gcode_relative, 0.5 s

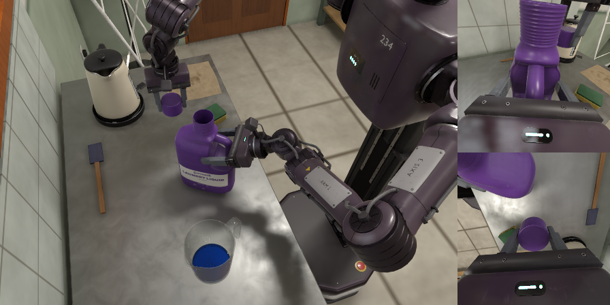R 567 -206 215, 0 0 -100, 100 -7 0, 57. L 497 -63 169, 80 -50 -34, -53 -85 1, 86. Camera 638 511 913, -19 -58 -79, -95 31 0

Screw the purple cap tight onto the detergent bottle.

T1 G91 G1 X-15.9 Y51.3 Z86.7 A0.1 B0.2 C30.3 S40.4
T2 G91 G1 X-0.2 Y0.3 Z0.1 A0.0 B0.0 C0.0 S70.0
